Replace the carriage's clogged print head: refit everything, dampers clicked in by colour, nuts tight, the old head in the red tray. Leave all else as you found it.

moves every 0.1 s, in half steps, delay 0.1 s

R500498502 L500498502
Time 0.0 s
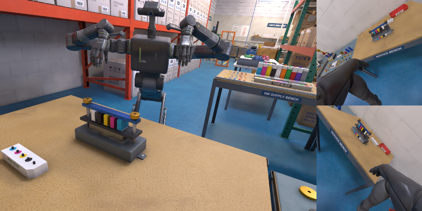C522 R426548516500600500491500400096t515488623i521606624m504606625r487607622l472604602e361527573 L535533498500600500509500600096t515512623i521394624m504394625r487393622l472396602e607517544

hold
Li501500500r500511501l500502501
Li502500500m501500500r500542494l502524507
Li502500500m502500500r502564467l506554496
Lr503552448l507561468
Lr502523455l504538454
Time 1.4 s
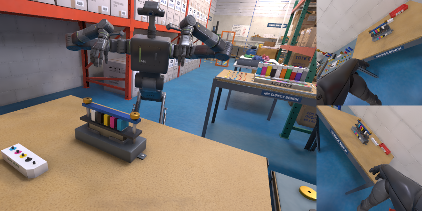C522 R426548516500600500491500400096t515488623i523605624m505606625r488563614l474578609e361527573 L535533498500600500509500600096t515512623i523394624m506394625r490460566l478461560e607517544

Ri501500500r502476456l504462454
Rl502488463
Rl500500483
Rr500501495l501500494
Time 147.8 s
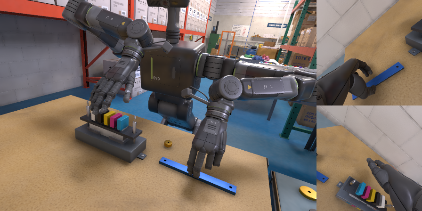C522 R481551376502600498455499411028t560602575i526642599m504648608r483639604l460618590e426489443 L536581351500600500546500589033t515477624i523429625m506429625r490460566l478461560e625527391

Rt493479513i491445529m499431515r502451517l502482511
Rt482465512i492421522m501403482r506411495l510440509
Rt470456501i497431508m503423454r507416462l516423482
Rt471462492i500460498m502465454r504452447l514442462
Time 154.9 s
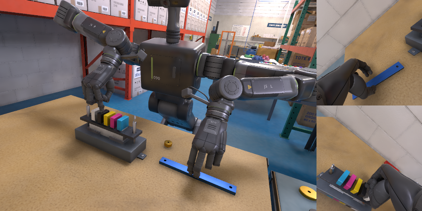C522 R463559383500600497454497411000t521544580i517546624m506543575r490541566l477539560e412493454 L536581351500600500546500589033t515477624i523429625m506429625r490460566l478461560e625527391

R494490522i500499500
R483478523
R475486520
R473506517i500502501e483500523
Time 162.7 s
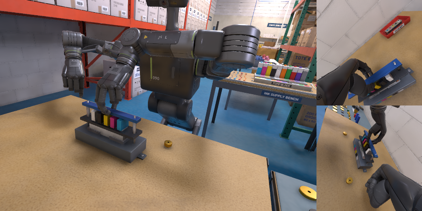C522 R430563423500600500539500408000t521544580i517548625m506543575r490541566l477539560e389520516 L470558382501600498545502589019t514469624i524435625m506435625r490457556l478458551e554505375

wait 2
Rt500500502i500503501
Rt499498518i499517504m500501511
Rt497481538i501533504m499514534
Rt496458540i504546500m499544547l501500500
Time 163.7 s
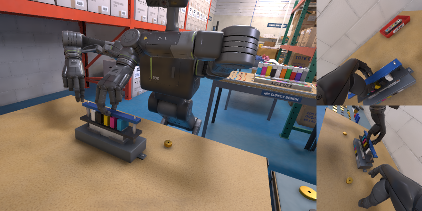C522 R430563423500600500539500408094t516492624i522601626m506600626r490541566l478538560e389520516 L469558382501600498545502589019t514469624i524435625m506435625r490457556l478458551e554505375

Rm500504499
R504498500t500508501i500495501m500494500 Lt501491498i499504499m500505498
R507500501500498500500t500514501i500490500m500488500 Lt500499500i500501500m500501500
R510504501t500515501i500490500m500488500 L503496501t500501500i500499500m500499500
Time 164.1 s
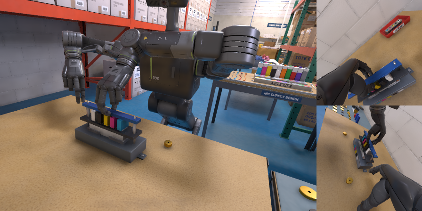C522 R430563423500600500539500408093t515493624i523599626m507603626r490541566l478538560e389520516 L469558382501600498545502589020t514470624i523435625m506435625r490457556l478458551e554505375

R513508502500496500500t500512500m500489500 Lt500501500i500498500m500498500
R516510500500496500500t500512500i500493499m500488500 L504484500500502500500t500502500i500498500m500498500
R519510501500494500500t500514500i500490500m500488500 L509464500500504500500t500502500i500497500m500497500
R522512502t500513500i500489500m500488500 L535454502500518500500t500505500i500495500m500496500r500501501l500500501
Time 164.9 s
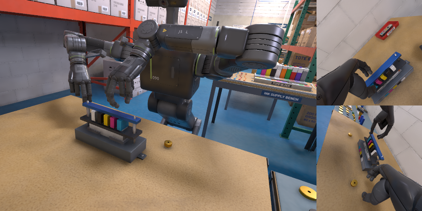C522 R437569423500600500545500410041t515519625i523575626m507575626r490541566l478538560e388519512 L484550383500600498570502572035t515478624i523428625m506428625r490459559l478460554e581506374

R520526503500494500500t500508498i500497499m500494498r500500499l501501498 L608532506502562499500t500501500r500500502l500500502
R515528503t500501500i500498500m500499500r501500500l501501499 L595560503502556499500r500500502
R514524501500496500500t500508499i500494499m500496499r500500499l501501498 L583578503502550499500r500500502l501500502
R513522502500496500500t500497501i501500500m500502501r500500501l500500501 L576592502502544499500
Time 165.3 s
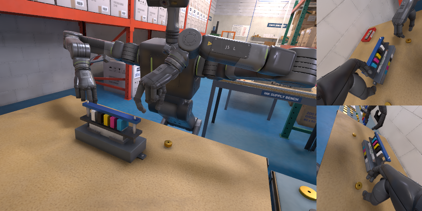C522 R441575423500600500548500412033t515524624i523572625m507571625r490541565l479539559e388520510 L507560384499600499594501534036t515479624i523428625m506427625r490459564l478460557e608519380

R510520501i500501500 L570596503502540499500r500500502l501500502
R508518502500498500500 L556590504502532499500e559536538
R508514502 L538570502500522500500
R505510502 L520546503499512498500r500501501l500500501
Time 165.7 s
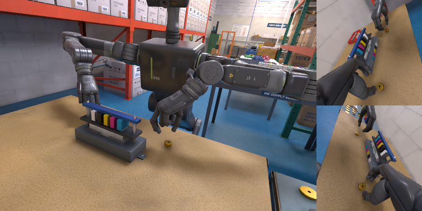C522 R442579423500600500549500413036t515521624i523572625m507573625r490541566l478539560e388521509 L517576384500600500599500514036t515479624i523428625m506427625r490459565l479461559e620527388

R504508503
L503504501500502500500
R503500501
R503498501498498501500
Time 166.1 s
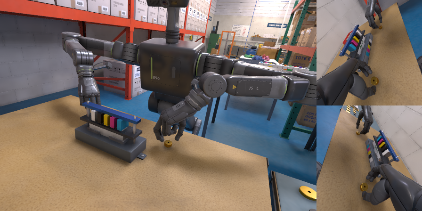C522 R443580424500600500549500413036t515521624i523573625m507573625r490541566l478539560e387521509 L519580384500600500600500510036t515479624i523428625m506427625r490460566l478461560e621528389

hold
hold
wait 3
L498498501
hold
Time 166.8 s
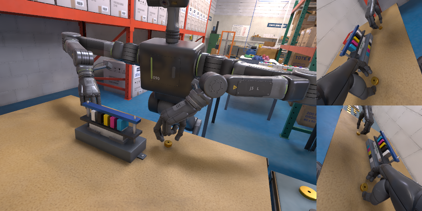C522 R443580424500600500550500413036t515521624i523573625m507573625r490541566l478539560e388522509 L519580384500600500599500510036t515479624i523428625m506427625r490460566l478461560e621528388

hold
hold
R500510500 L501510502
R500522500 L501522502
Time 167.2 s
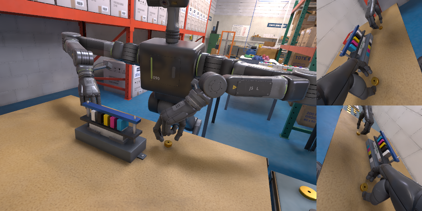C522 R443581423500600500550500413036t515521624i523573625m507573625r490541566l478539560e387522509 L519581384500600500599500510036t515479624i523428625m506427625r490460566l478461560e621529388

R500526500 L499528503
R499522503t500503500i500498500m500497500 L499522503t500497500i500501500m500502500
R499514503t500505500i500492500m500495500 L501514502t500495500i500507500m500508500
R501508502t500505500i500490500m500495500 L501508502i500510500m500509500
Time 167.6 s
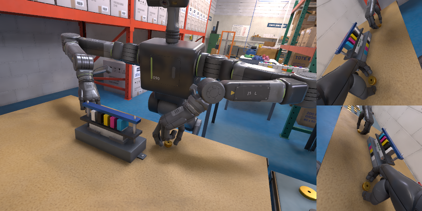C522 R443586423500600500550500413032t515523624i523570625m507570625r490541566l478539560e387523508 L519586384500600500599500510032t515477624i524429625m506430625r490460566l478461560e621530388

Rt500504500i500495500m500495500 Lt500496500i500505500m500505500
R501500502t500504500i500497500m500495500 Lt500496500i500503500m500503500
Rt500504499m500498499 Lt500501500i500499500m501500500
Rt501511497i499494498m500496498r500500497l501500498 Lt500495499i500503500m500503499r500500499l500500499
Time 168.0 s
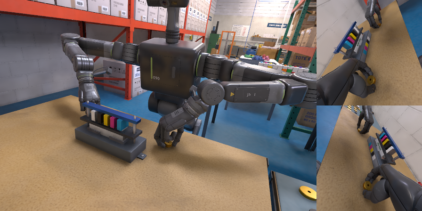C522 R443586423500600500550500413023t515527624i524565626m507565625r490541566l478539560e387523508 L519586384500600500599500510024t515474624i524434625m506436625r490460566l478461560e621530388

R501496502t502517495i499490497m499494497 L500496500t501492498i499504499m500504499r500500497l501500497
R503490501t502517495m499493497r500500497l501500497 L500490500
R501470497500496500500t502518495i499489497m499492497r500500497l501500497 L500472500500498500500t501491498i499505499m500504499r500500497
R502448492500488500500i498488497r500500497e501476493 L498450501500496500500t501489497i499506498m500505498r500500497l501500498
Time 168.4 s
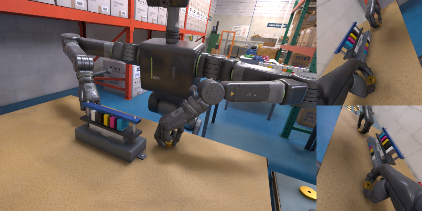C522 R443583423500600500552500414020t515529624i524564625m506564624r490540562l479539556e387523508 L518583384500600500599500511021t515472624i523435625m506437625r490460563l479461557e620530388

R505426475500466500500t501511497i498491498m500496499r500500497l500500498 L490422499500484500500t501488497l501500498
R508410459501442502500t501513497m500495499r500500497l500500498 L480402493500470500500t501487497i499507498r500500497l500500498e481464485
R510400447500426500500t501515496i499490497l500500498 L470392487500454500500t501486496i499508498m500506497r500500497l500500498e460452476
R513400443500420500500t502517495i499489496m500493497r500501497l500501498 L462396484500444500500t501484495m500507497l500500498e443442470
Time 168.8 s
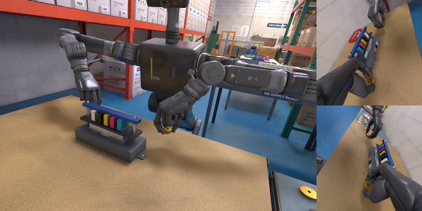C522 R444568416499600500576501435020t515529624i524564626m506564625r490540559l479539554e388515498 L515567383500600500596500528020t515472624i523436625m506437625r490460560l479460554e617524385

R514402442501416497500t502518494l500501498 L456402483500436500500t501483495i499509498r500499497l500499498e431440465
R514406442499416498500i498489496 L453410480498430501500t502482495i499511497m499509497l500499498e416432466
R513432443499416498500r500501499l500501499 L452436478500426500500
R513460443500416500500 L448464480500422500500
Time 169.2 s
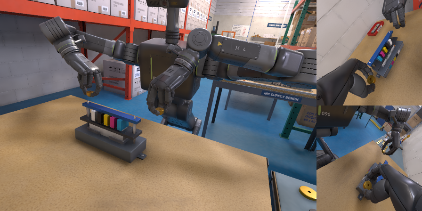C522 R446551404500600500599500486020t515529624i524563625m506563624r490541557l478541552e393510475 L506551378500600500574500568019t515472624i524436625m506438625r490459557l478459552e602511379

R513484443500416500500 L448488480500420500500r500499499l500499499
R511492444500422500500m500494498r499501499l500501499 L447494478498420501500
R508502459500440500500e554502414 L447494478498422501500e379460490
R506510477500462500500 L451494481498426501500r499498499e388468499
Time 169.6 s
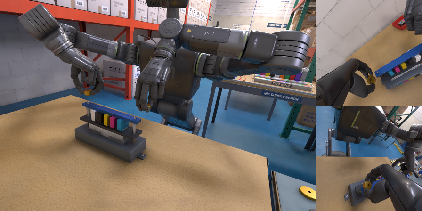C522 R449549394501600501593499537020t515529624i524563625m506563625r490542556l478542551e404511453 L496549373500600500528500596019t515472624i524436625m505438625r490459556l478458551e579503374

R502510492498482501500 L464502488500444500500e417482502
L478512494500464500500
L492512498
hold
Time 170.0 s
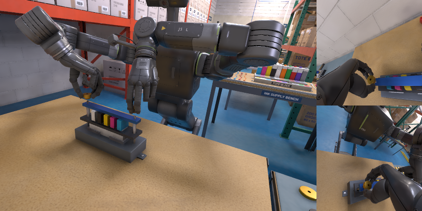C522 R449551392501600500590500544020t515529624i524564625m506563625r490542556l478542551e407512450 L490551371500600500500500600019t515472624i524436625m505438625r490457556l478458551e567501375

L503500501498500501500
hold
hold
hold
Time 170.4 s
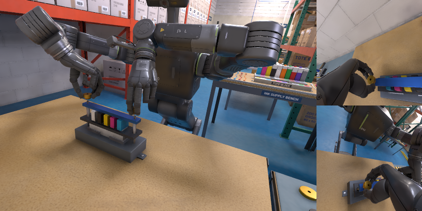C522 R449551392500600500590500544020t515529624i524564625m506563625r490542556l478542551e407511451 L490551371500600499500501600019t515472624i524436625m505438625r490457556l478458551e567501374

L501496502
R499498503
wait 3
R501500502499500498500 L501502502499500498500
R500502504498500496500 L504504503498500496500
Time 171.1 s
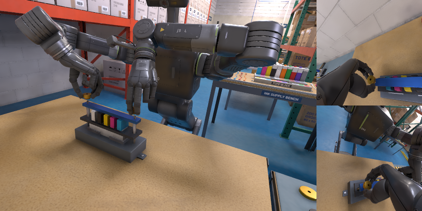C522 R449551392500600500590500544020t515529624i524564625m506563625r490542556l478542551e406512451 L490551371500600499500501600019t515472624i524436625m505438625r490457556l478458551e566501374

R500504504 L504504503498500496500
hold
Ri498488496r500501500
L501498502
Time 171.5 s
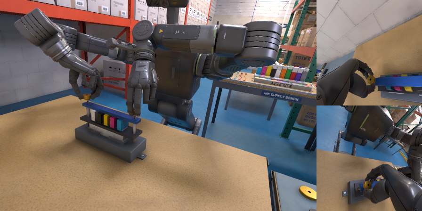C522 R448552393502600499590499544020t515529624i524563625m506563625r490543556l478542551e406513451 L491552371502600499500501600019t515472624i524436625m505438625r490457556l478458551e566501374

hold
R501498502
hold
R501500502t502519495i497487496 L502500504
R502504499t502519494 L502504504
R502508499 L502508504
R502510499 L502510504
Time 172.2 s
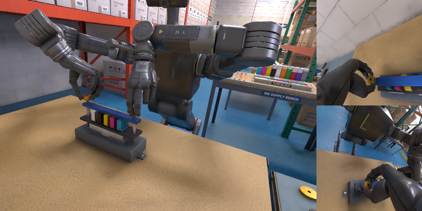C522 R448553392502600499590499544020t515529624i523564625m506563625r490543556l478542551e406513451 L491553371502600498500501600019t515472624i524436625m505438625r490457556l478458551e566502374

R501508502498504501500 L501508502500504500500t501481494i498512496m501508497
R501504502502512504500 L500504500504512503500
R501500502502540504500 L498500501504538503500t501481494m500509496
R500500500502578504500e465488557 L498498501504576503500e575522491
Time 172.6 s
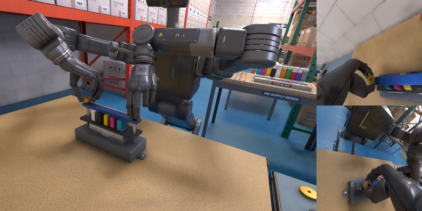C522 R449554392500600500594500534020t515529624i523564626m506564625r490543556l478542551e404514453 L491554371501600500511500599019t514472624i524437625m507438625r490457556l478458551e569504374

R501500502501606502500 L499498503501606502500
R501500502500616500500 L499498503501616502500t503480494e600540500
R500500500499616498500e466470589 L499500503500614500500
R500500500497610499500 L499498503500610500500
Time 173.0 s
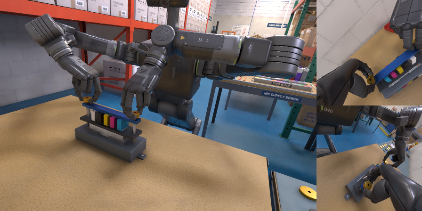C522 R449554392500600501592501462020t515529624i523564625m506563625r490543556l478542551e396509469 L490554371501600500575499567019t514472624i524437625m506438625r490457556l478458551e587510374

R501500502497604499500e498440563 L502498504500604500500
R501500502497596499500 L501500502501596502500
R498498501500590500500 L501498502501590502500
R500498500500586500500e532424512 L502498504500586500500
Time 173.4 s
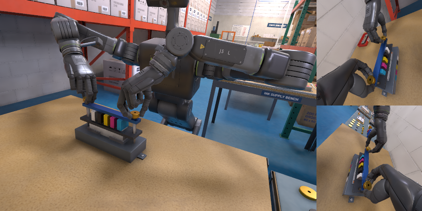C522 R449554392500600500556500417020t515528624i523563625m506563624r490543556l478542551e396497480 L490554371500600500599500514019t514472624i524437625m506438625r490457556l478458551e591518373

R501500502500584500500 L502498504500586500500
R501500502500584500500e530454484 L502498504500586500500
R501500502501588502500e518488465 L502500504500588500500
R500500500501600502500 L502500504499600498500
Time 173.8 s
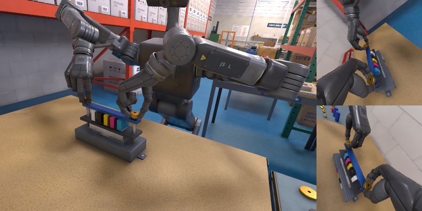C522 R449554392500600500495500400020t515528624i523563625m506563625r490543556l478542551e402488478 L490554371500600500587500451019t514472624i524437625m506438625r490457556l478458551e583523371

R500500500500612500500 L502500504499610498500
R501498502500620500500 L501498502500618500500t504480494
R501498502501612502500 L503498501500610500500
R501498502501574502500 L503498501500574500500
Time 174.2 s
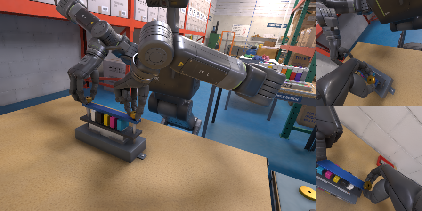C522 R449554392501600500434500425020t514528624i523563625m506563624r490543556l478542551e414481464 L490554371500600500539501408019t515472624i524437625m506438625r490457556l478458551e564526370

R501498502501532502500
L504498503
hold
Rm501495499 Lt503481494m500508497
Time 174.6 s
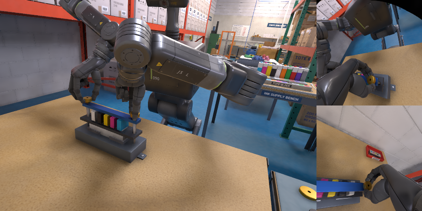C522 R449554392500600500419500441020t514528624i523563625m506563625r490543556l478542551e417480461 L490554371499600501517501401019t515472624i524437625m506438625r490457556l478458551e560526370

R501498502500496500500t502509498i499494498m500498499 L503498501499494498500t501491498i499505499m500504499
R501496502500488500500t500499500i500501500m499500500e494498510 L503496501499486498500t501500500i500499500m500499500e511492499
R501496502500458500500m499501500 L503496501497456499500t500501500
R501496502500418500500t500499500i500502500m500502500 L503496501497418499500t500501500i500498500m500498500
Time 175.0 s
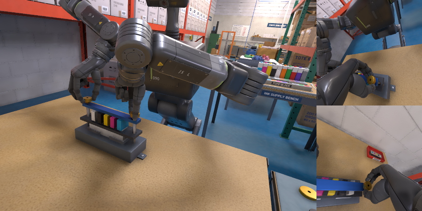C522 R449554392500600500431500428023t514526624i523564625m505564625r490543556l478542551e415480464 L490554371500600500534500406023t514474624i524435625m506436625r490457556l478458551e563525370

R501496502500394500500t499499500i500502500m500503500e424548573 L503498501498392501500t501502500i500498500m500498500e602500499
R499498503500388500500t499498500i500503500 L501498502499386503500t501503500i500497500m500498500
R501498502500394500500m500502500 L501496502499392503500m500499499
R501498502499402498500t500499500i500502500r500499502l500499501e453554544 L500496500501400502500t500501500i500499500e575480512
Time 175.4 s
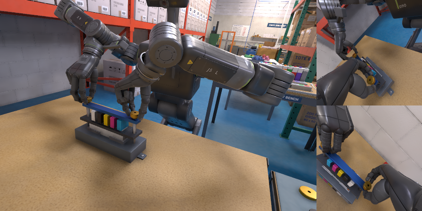C522 R449554393499600501489501401027t514524624i523567625m505567625r490543556l478542551e401490476 L490554371501600500584499446028t515476624i524433625m506433625r490457556l478458551e582525371

R500496500499410498500t501500500m501502500r500498503l500498504 L500496500501408502500m500499500r500501501l500501501e560462515
R500496500499412498500r501497505l501497504e464576508 L501498502499410503500r500501502l500501502
R501498502499410498500i501501500r500499506l501499505e465604485 L502498504499408503500t500499500i500499500m500498500r500501504l500501503
R498500501499406498500r500499505e474614469 L501498502501406502500r500501503l501502504
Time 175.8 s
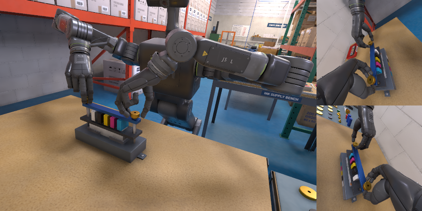C522 R449554392500600501548501412029t515524624i523568625m506569625r490540561l478539555e394504478 L491554371500600500600500505029t515476624i524432625m506432625r490458558l478459553e592517374

R498500501498402501500r500500504l500500503e491604450 L499496503500404500500m500499500r500501506l501501505
R499500503498398501500 L499496503500400500500e470480496
R502498504500392500500r500500502l500500502e522554427 L499496503498394501500r500501505l501500504e443494487
R503498501500386500500 L501498502501384502500r500500502l500500502
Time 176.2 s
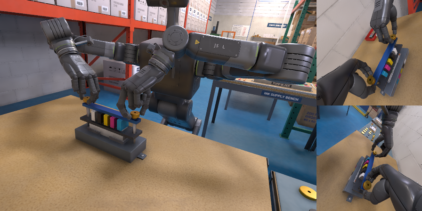C522 R448554393500600500592500461029t515524624i524569625m506569625r490540565l478539558e394520468 L490554371501600500575500566029t515475624i524431625m506431625r490460564l478461558e587512373

R503498501500380500500t500505500i500495500m500496500l501500501 L500498500500380500500t500495500i499505500m500505500r500500502l500500502
R503498501498378501500e560502401 L500498500500378500500e390460503
R503498501500406500500i500494500m500496500 L501496502497406499500t500495500i500505500m500505500e411462507
R501496502500458500500t500499500i500499500m500499500 L502496504497456499500t500497499i500500499m500500499l501500500
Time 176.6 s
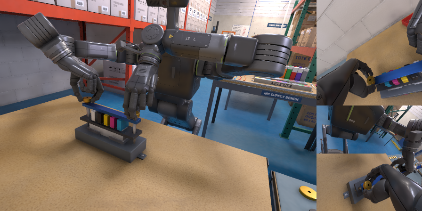C522 R449554392501600500592499539023t515527624i524565626m506565625r490540566l479539559e404523451 L490554371500600499506501600023t514474625i524436625m506435626r490460566l478461560e569506373

R501498502499520503500t500509498i499495499m500497499r500500499l500500499 L502498504499518498500t502488497i499503499m500504498r500500498l501500498
R501498502499574503500t501518495i498491497m500493497r500500497l500500497e461496558 L501498502502574499500t503479493i498508497m500508496r500500497e569516497
R501498502499608503500t502524492i498488496m500490496 L503498501502608499500t503477492i498510497m500510496l501500497
R501498502500622500500i498488496r500500497 L503496501500622500500t502477492i499511497m500511496r500500497
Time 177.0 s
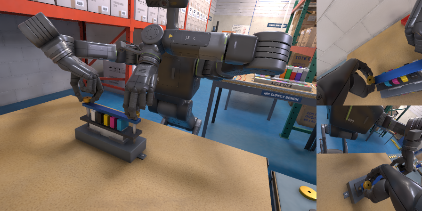C522 R448554393499600500599501490019t514530624i524564625m507564625r490540563l479539557e399522459 L490554372501600500553499585020t516471624i523436625m506436624r490460563l479461557e578508373

R501498502500620500500t504523492i498487496m499489496r500500497l501501498e460480590 L500496500500620500500r500500497l501500497e586544504
R501496502499612498500l501501498 L500498500501612502500
R500496500499604498500r500500497l501501498e485454560 L500498500501604502500m499510496r500500497l500500498
R502498499499600498500r500500497l500500498 L501498502501602502500l500500498
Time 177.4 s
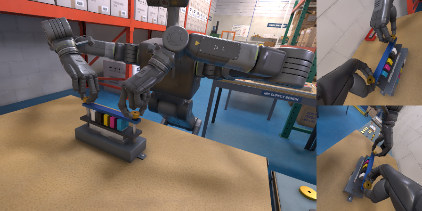C522 R448554393500600501566501425019t514530624i524564625m506563624r490540560l479540554e392517474 L490554371501600500596499526019t516471624i524437625m506436625r490460560l479461554e591516374

R500496500500598500500 L501498502500600500500e494528494
R500498500500598500500r500501497l500500498 L500498500500598500500r500499497l500499498
R500496500498598501500e517452486 L500496500498598501500
R502496499498600501500e527442470 L501498502500600500500
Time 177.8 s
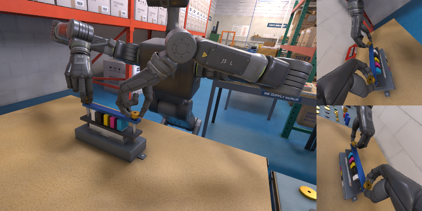C522 R449554393500600501515501401019t514529624i524563625m506563624r490541557l479540552e393508477 L490554371500600500595500470019t516471624i524436625m506437624r490459557l479460552e587522372

R500496500500608500500i498488496m500491496r499501499l500501499 L501498502500606500500t500478492r500499499l500499499
R500498500500614500500e551442429 L499498503500614500500e401510490
R500498500500620500500t504522493m500492497r500501499 L499498503500620500500
R500496500498614501500t503517495i498492498m500494498 L499498503499614498500t499483495i499508497m500507497r500499499
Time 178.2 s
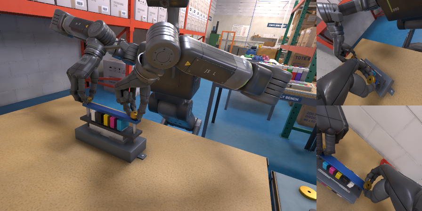C522 R449554393501600500444501417019t514529624i525563625m506563624r490542557l478541551e402497465 L490554371499600500550501413019t516471624i524436625m506437624r490458557l478459551e570525370

R500496500498570501500t501506498i499497499m500498499 L500498504499570498500t500494498i499503499m500502499r499500500
R500496500501514502500t501500500i500501500m500501500r500499500e513492486 L500496504499516498500t500501500i500499500m500499500r500501500e485492501
R501498502502452499500t501499500i500502500 L502496504497452499500t500501500i500499500
R501498502502408499500t501499500i500503500m500502500e448530567 L501498502496406497500t499501500i500498500m500498500
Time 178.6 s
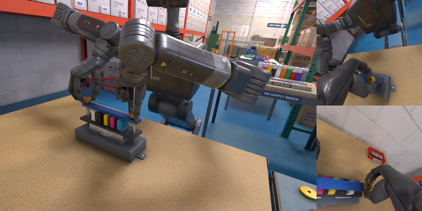C522 R449554392500600500430500429023t514526624i524564625m506565625r490541556l478541551e406495461 L490554371499600500533500406023t517473624i524435625m506436625r490459557l478459551e565524370

R499498503500386500500t500499500i500503500m500503500 L503498501499384498500t500501500i500498500m500497500
R499498503500382500500t499499500i500503500m500503500 L503498501500382500500t500501500i500498500e601486509
R499500503500388500500m500501500 L502498504501390502500
R501498502499396498500t500499500i500502500m500501500r500500502l500499501 L501498502499398503500t500501500r500500501l500501501e570464517
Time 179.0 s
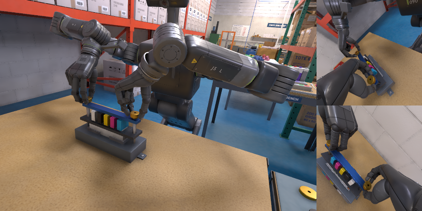C522 R448554393499600501499501400027t514525624i524567625m506567625r490541556l478541551e395504475 L490554371501600500590499456027t516474624i524432625m506433625r490459556l478459551e584522371

R501498502499402498500t501500500r500499506l501497503 L501498502498402501500
R500498500499404498500t501500500l500498505 L501496502500404500500r500500502l500500502
R500498500499404498500m500501500e494572476 L502496504501404502500t499500500i500499500m500499500r500502503l500500502e517454511
R500498500499404498500r500500502l500500502e500588454 L501498502501404502500r500501505l501501505
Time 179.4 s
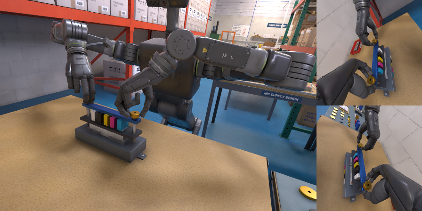C522 R449554392500600500566500425029t515525624i524569625m506568625r490540562l478539556e392515476 L490554371500600500596500527028t516475624i524432625m506432625r490460559l478459554e592514374

R501500502500400500500r500500502l501500502 L501498502500402500500l501501503e477474499
R501500502500394500500r500500502 L499498503500396500500l500500503e449492489
R501498502500386500500r500500502 L499496503498386501500r500500502l500500502
R501498502500380500500t500506500i499495500m500496501r500500502l500500502 L501498502498378501500t500495500i500504500m501504500r500500504l500501503
